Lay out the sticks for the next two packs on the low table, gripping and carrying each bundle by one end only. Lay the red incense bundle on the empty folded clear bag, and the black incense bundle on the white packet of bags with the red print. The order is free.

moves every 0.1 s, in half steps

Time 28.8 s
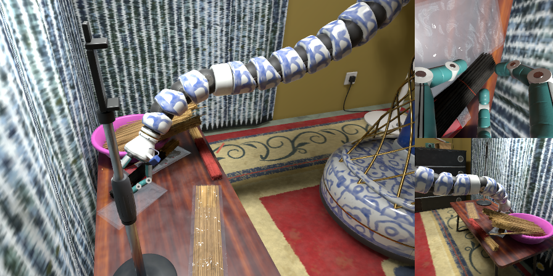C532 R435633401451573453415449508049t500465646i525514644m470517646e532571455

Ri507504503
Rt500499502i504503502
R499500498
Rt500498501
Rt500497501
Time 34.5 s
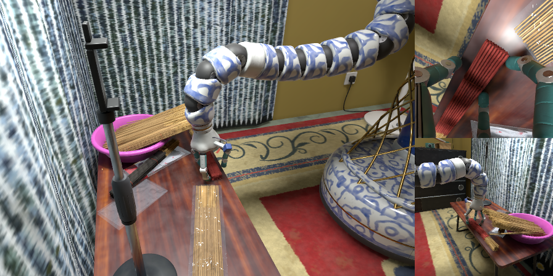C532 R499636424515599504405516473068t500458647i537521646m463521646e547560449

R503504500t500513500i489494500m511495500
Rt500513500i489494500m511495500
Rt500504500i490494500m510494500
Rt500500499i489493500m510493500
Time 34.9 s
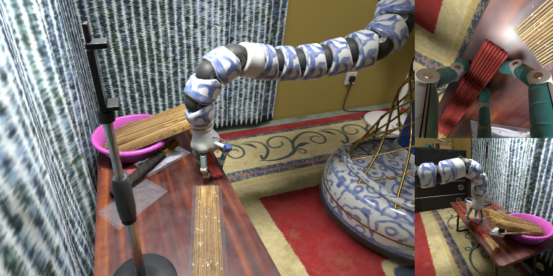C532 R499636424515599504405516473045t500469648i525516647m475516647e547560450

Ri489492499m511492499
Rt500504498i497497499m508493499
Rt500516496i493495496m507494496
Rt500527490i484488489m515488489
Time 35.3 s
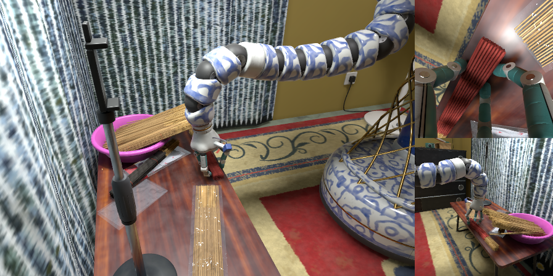C532 R499636424515599504405516473037t500465648i518512647m482512647e547561450

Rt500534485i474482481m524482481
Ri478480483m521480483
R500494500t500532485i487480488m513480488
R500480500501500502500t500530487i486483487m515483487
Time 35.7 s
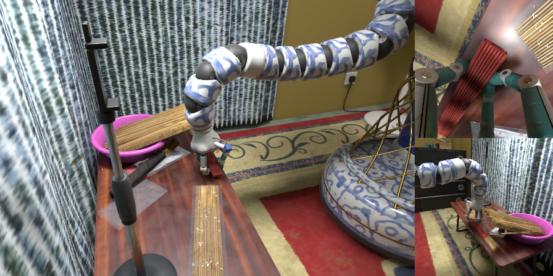C532 R499636424515599504405516473024t500468647i506513641m493513641e547561450

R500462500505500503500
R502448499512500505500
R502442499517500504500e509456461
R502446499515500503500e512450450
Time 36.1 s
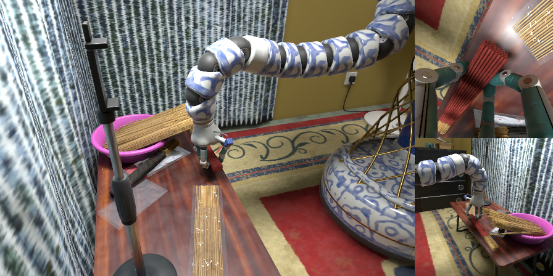C532 R499630424513599508405515474024t500469647i505513640m494513641e548557448

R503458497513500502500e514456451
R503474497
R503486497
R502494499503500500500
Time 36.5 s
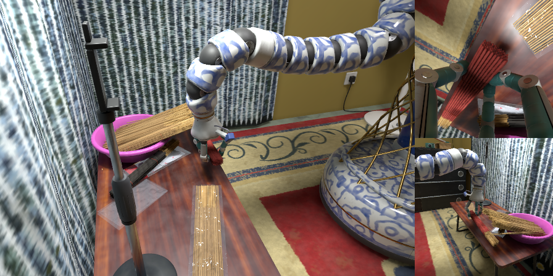C532 R499623424512598514405515475024t500469647i505513640m494513641e550552443

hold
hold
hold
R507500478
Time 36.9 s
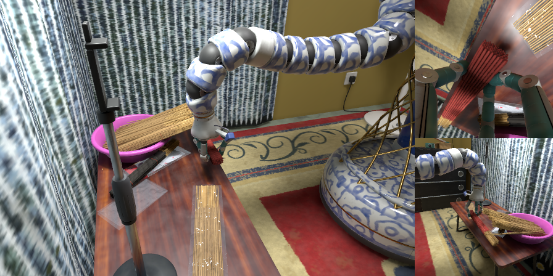C532 R499623424512598514405516475024t500469647i505513640m494513641e550552442

R515500453
R526500420503494500500e516494436
R535500399503486500500e522496421
R540500390503472500500e531496413
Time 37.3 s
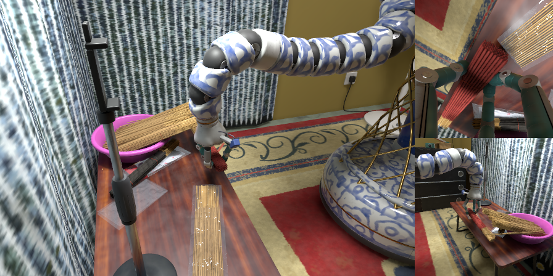C532 R502623414512598515405516472024t500469647i505513640m494513641e551552434

R541502391501462502500e536498413
R536500401501456502500e542490414
R534500410501454502500e546484416
R530498424503452503500e547484426
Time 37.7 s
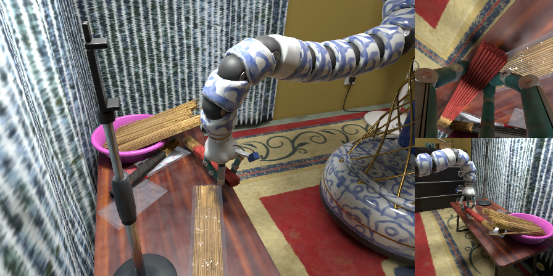C532 R508623397508598518414516451024t500469647i505513640m494513641e558551420

R526500435503452503500e543488437
R519500449503452503500e539490451
R516500457503452503500e536492459
R511500467503452503500e533494471
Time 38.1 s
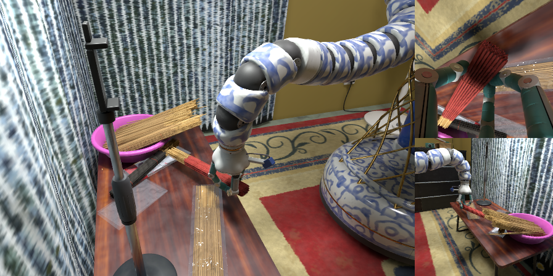C532 R512623388502598520430515430024t500469647i505513640m494513641e564550411

R506500476503452503500e525504492
R503500485503452503500e515514508
R499500493503452503500e507520523
R494500500501452504500
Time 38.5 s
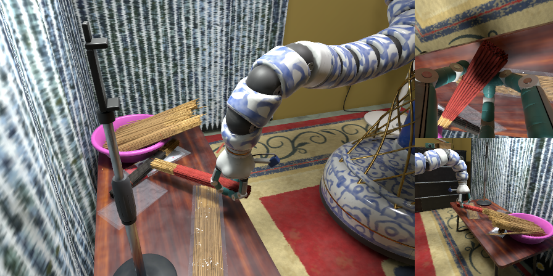C532 R512623384495598521452516414024t500469647i505513640m494513641e567552410

R492500507501452504500
R486502515501452504500
R483502520501452502500
R477502522501452502500
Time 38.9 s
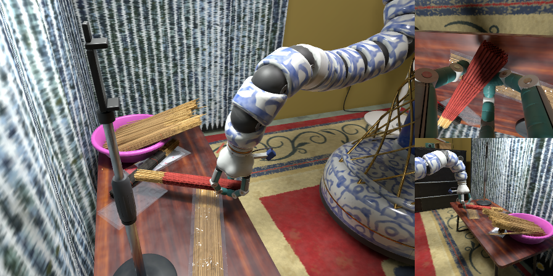C532 R510623386487597519477515404024t500469647i505513640m494513641e566557418

R472500526501452502500
R466502534500452503500
R460500537498452501500
R456500541498454501500
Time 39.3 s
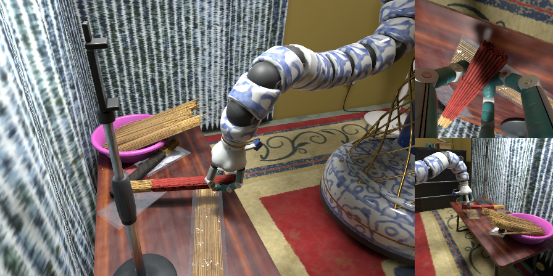C532 R504623391482597515505516401024t500469647i505513640m494513641e562560428

R453502543500454500500
R445502547501452502500
R440500546501452502500
R432502550498452501500
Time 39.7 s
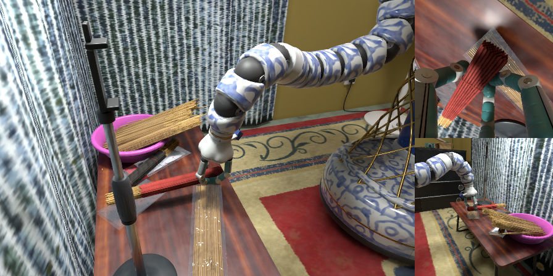C532 R495623398479597510531516406024t500469647i505513640m494513641e558561436

R427506550498452501500
R421512552498452501500
R417518550500454503500
R414522547500458503500
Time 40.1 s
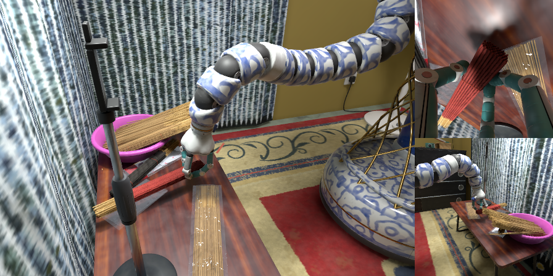C532 R483625406478598503556515418024t500469647i505513640m494513641e552561442

R420526542500462503500
R435536535500470503500
R451542523500478503500
R471542512500486503500
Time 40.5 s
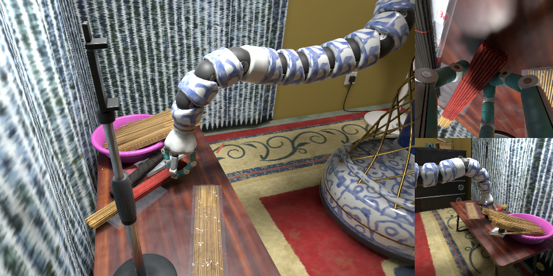C532 R472630412478598499569515430024t500469647i505513640m494513641e547561441

R485536505
R497524503
hold
R500504500
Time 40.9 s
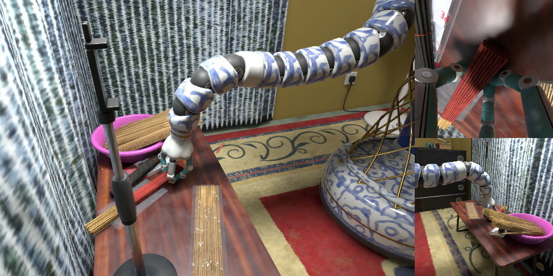C532 R469636413478597498573515433024t500469647i505513640m494513641e546563441

R502502499498502501500
hold
hold
hold
R500500500t500516495i493492496m508492495
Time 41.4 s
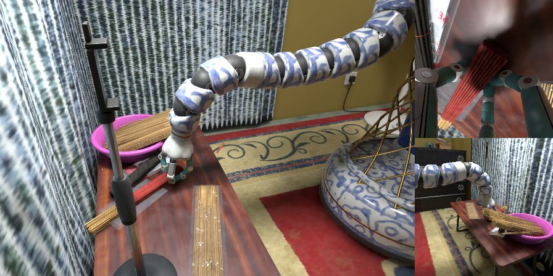C532 R469636413477597498572515432024t500469647i505513640m494513641e546563441

Rt500499500i499500500m501500500
R500498500t500498500i502501500m498501500
Rt500496500i503501500m497502500
Rt500491499i515506502m485506502
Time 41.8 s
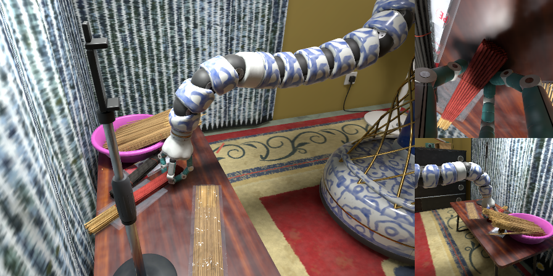C532 R469636413477597498572515432029t500465647i507514641m492515642e546563441

Rt500486499i522509504m479509504
Rt500491499i524506504m477505504
Rt500499500i517503503m484502503
Rt500505500i509502502m490500501
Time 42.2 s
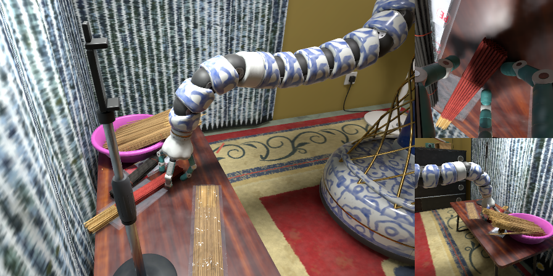C532 R469635413477597498572515432062t500454646i529520645m470521646e546563441

Ri509501502
Ri509501502m497500500
R500502500i510501502
R501500502i510502502
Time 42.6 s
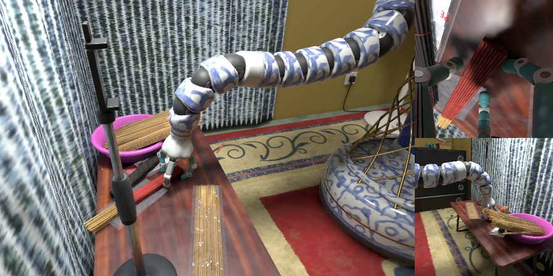C532 R469635413477597498572515432063t500459647i531519645m465521646e546563441

R501498502i510502502
R501498502i510503502
hold
R503488500
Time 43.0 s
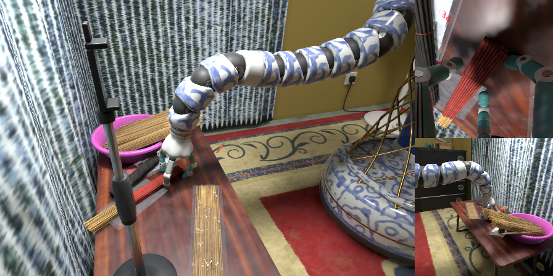C532 R469634413477597498572515432067t500459647i538520647m465520646e546563441

R503468500i505503501e500480506
R507440499497500503500t500488500i514509499m489506500e504472523
R515412495494498505500t500478500i515511499m480511500
R523406493489498509500i511509499
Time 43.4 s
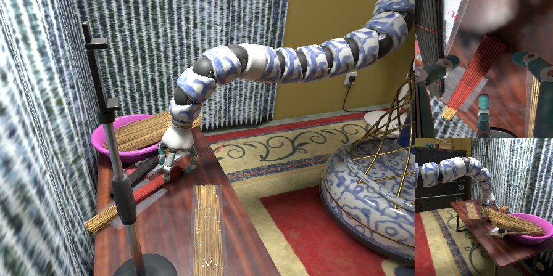C532 R470626413476597497572515432090t500448647i550527647m456525647e546560445

R528416492485496513500
R535434491482496516500i501501500m496503500
R538444492479494518500
R542448488473492521500
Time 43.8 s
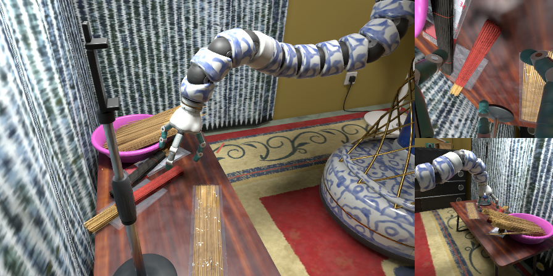C532 R475613412467594488571516432111t500437647i555532647m445532647e549560460

R546448489470492523500
R551450488468492525500
R552452487468492525500
R549452487469492522500
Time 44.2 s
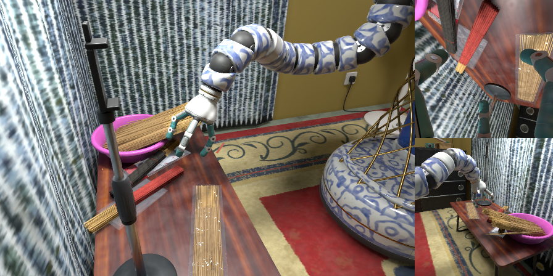C532 R482604409455585473572516432111t500437647i555532647m445532647e554562479

R546454489472492519500e531540563
R536450490476494515500e527546540
R529454491480496514500e519534526
R516466494e512514516
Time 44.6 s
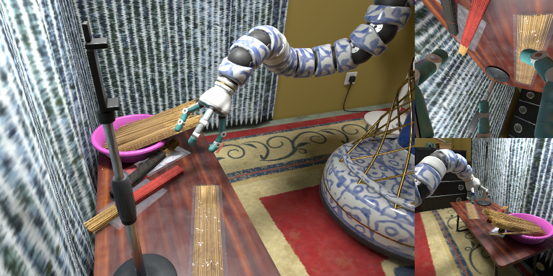C532 R488596407448575460572515432111t500437647i555532647m445532647e559568487

R507484496493498504500
hold
hold
hold
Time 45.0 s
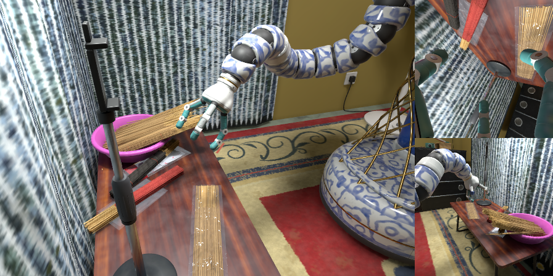C532 R489594407447573458573514433111t500437647i555532647m445532647e560569489

R501500502
hold
hold
hold
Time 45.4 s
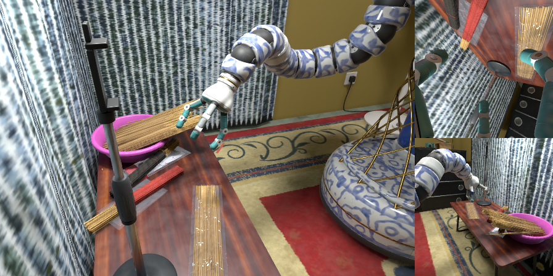C532 R489594407447573458573514433111t500437647i555532647m445532647e560569489

hold
hold
hold
hold
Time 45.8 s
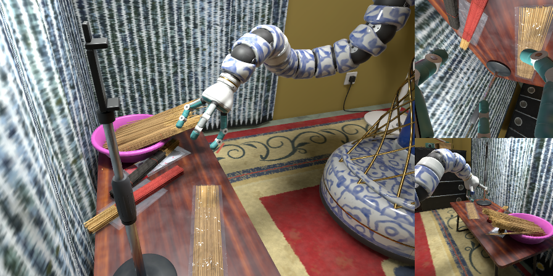C532 R489594407447573458573514433111t500437647i555532647m445532647e560569489

hold
hold
hold
hold
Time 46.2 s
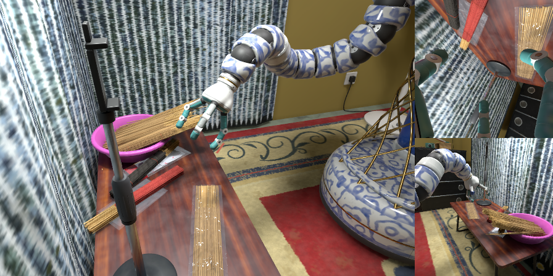C532 R489594407447573458573514433111t500437647i555532647m445532647e560569489

done
